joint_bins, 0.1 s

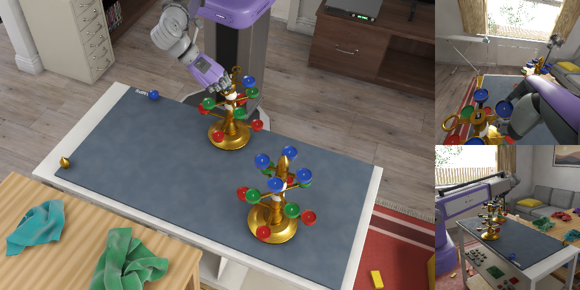R joints -22 98 171 46 -92 -38, 570 384 305, -48 14 -86, 27 96 0, 17, tips 14 19 122, 15 70 123, 7 33 72, -8 29 65, -17 31 58. Torso joints 686. Base. Camera 1416 889 1163, -55 -35 -76, -53 85 0

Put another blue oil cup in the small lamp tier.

127 127 129 126 128 129 7 128 127 128 128 129 129 128 128 127 128 128 128 128 128 128 128 128 128 128
